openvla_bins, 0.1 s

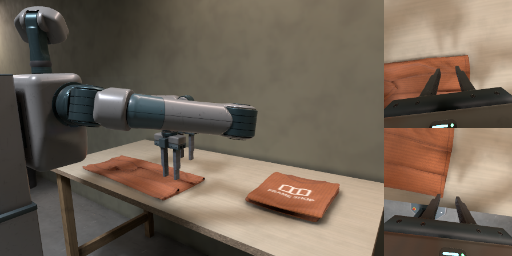R -84 188 1106, 2 98 20, 78 11 -62, 48. L -27 137 1340, 1 98 20, 78 12 -61, 48. Base. Camera 503, -3 -98 -19

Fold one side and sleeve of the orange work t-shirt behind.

124 133 130 128 128 129 96 136 134 123 129 129 129 96 128 128 128
